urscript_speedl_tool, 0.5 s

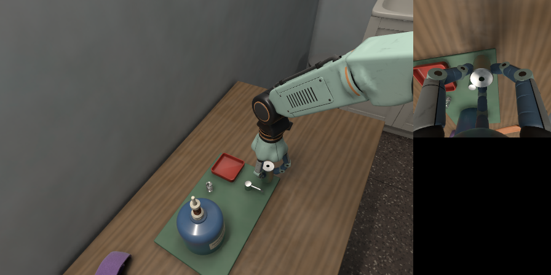R 105 641 446, 0 100 0, 30 0 -96, 31, tips 0 -26 145, 21 12 145, -17 11 145. Camera 706, -9 73 68, 99 12 0

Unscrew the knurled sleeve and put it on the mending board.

speedl(in_tool([0.000, 0.000, 0.015, 0.00, 0.00, 0.00]), a=5)
rq_move(225)
set_thumb([0.000, -0.017, 0.012])
set_index([0.016, 0.012, 0.020])
set_middle([-0.018, 0.009, 0.022])
